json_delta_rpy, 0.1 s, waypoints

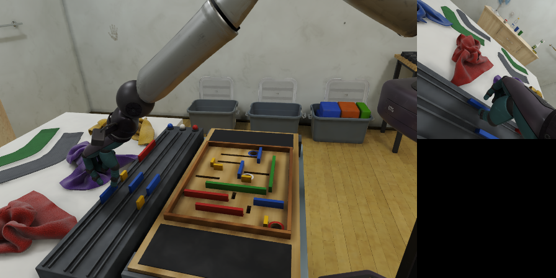R 766 -138 94, 0 0 -100, 92 -39 0, 12, tips 15 28 124, 15 66 126, 7 44 74, -10 40 66, -22 39 60. Base. Camera 561 451 481, -7 -89 -45, -99 11 -6

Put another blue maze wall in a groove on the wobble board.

{"arm": {"position": {"x": 0.8, "y": 0.5, "z": -2.8}, "rotation": {"roll": 0.2, "pitch": -0.3, "yaw": 0.9}, "thumb": {"thumb_x": 0.0, "thumb_y": 0.1, "thumb_z": 0.0}, "index": {"index_x": -0.4, "index_y": 0.5, "index_z": 0.4}, "middle": {"middle_x": -0.1, "middle_y": 0.2, "middle_z": -0.1}, "ring": {"ring_x": -0.1, "ring_y": 0.0, "ring_z": -0.5}, "little": {"little_x": 0.2, "little_y": 0.0, "little_z": 0.1}}, "base": {"forward": 0.7, "left": 0.5, "turn_left": 0.0}}
